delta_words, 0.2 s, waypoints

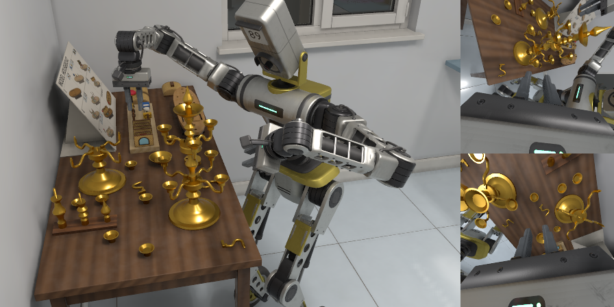R -306 614 1383, 0 100 0, -100 0 4, 22. L 42 607 1044, -47 60 64, 19 -64 74, 24. Base. Camera 1743, 0 50 87, 100 1 0

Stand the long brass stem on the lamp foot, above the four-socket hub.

R away 1 tipaway 0 L left 1 away 1 tipaway 0 B502500527
